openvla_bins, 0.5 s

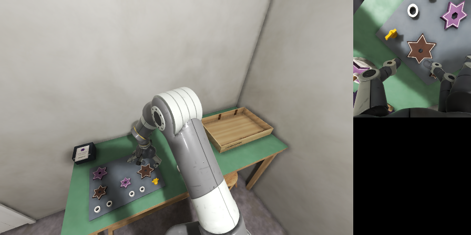R -169 285 855, 1 78 63, -95 -18 24, 58, tips 0 -41 175, 30 125 156, 0 40 178, -30 125 156. Base. Camera 854, 0 -78 -63

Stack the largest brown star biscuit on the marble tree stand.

104 146 139 128 128 128 97 128 128 128 128 128 128 128 128 128 128 128 128 128 128 128
